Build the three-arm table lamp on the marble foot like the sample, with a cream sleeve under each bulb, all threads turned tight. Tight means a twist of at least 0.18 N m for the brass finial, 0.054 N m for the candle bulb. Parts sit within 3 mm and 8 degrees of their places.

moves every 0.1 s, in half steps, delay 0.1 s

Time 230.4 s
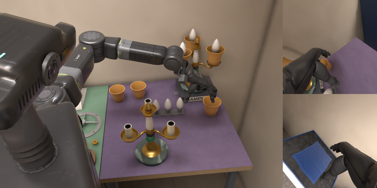C538 R577575225500600500593499537096t515488623i521606624m504606625r487607622l472604602e498573190 L550659438499600499400499493094t515507624i524399626m506399625r490459566l479461560e449598448

L569534586502468498500
L567536584502468498500
L564538579502470498500e575518472
L557538568502474498500
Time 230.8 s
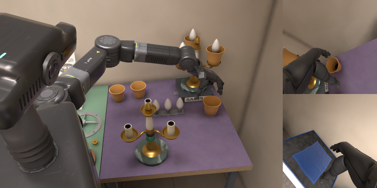C538 R577575225500600500593500537096t515488623i521606624m504606625r487607622l472604602e498573190 L564667455500600499404499471094t515507624i524399626m506399625r490459566l479461560e464602443

L537538546502482498500
L518536522500490498500
L503524506
hold
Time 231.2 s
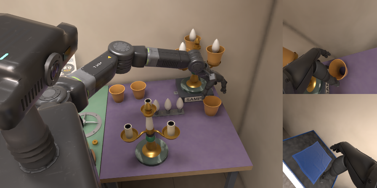C538 R578575225500600500593500537096t515488623i521606624m504606625r487607622l472604602e498573190 L569674461500600499407500463094t515507624i524399626m506399625r490459566l479461560e471606439

hold
hold
hold
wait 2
L498496500
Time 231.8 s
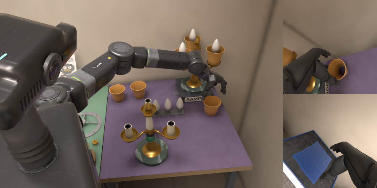C538 R577575225500600500593500537096t515488623i521606624m504606625r487607622l472604602e498573190 L569674461500600500407500463094t515507624i524399626m506399625r490459566l479461560e471606439

hold
hold
hold
L496514498
L495532493
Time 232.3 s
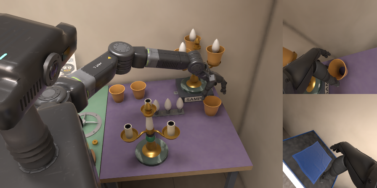C538 R577575225500600500593500537096t515488623i521606624m504606625r487607622l472604602e498573190 L569674460501600500407500463094t515507624i524399626m506399625r490459566l479461560e471606439

L495546493
L496548498
L498538502
L498524502
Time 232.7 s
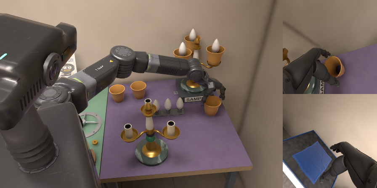C538 R577575225500600500593500537096t515488623i521606624m504606625r487607622l472604602e498573190 L569684460500600500407500463094t515507624i524399626m506399625r490459566l479461560e472611438

hold
L498502500
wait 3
Lt500495500i500504500m500505500
Lt500490500i500510500m500511500
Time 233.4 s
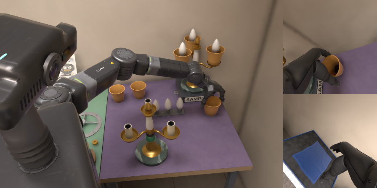C538 R577575225500600500593500537096t515488623i521606624m504606625r487607622l472604602e498573190 L569685460500600500407500463093t515507625i524399626m506399625r490459566l479461560e473612438

Lt500490500i500510500m500512500
Lt500490500i500509500m500510500
Lt500502500i500497500m500505500
Lt500497500i500499500m500501500
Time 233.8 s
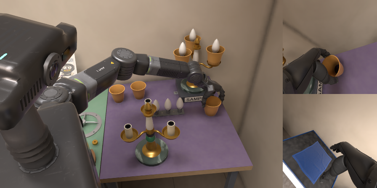C538 R577575225500600500593500537096t515488623i521606624m504606625r487607622l472604602e498573190 L569685460500600500407500463073t515498625i524409626m506410626r490459566l479461560e473612438

Lt500492501i499502500m500502500r500500497l500500498
Lt500489501
Li500503500m500504499r500500497l501500497
Lt500493500m500505499r500500497
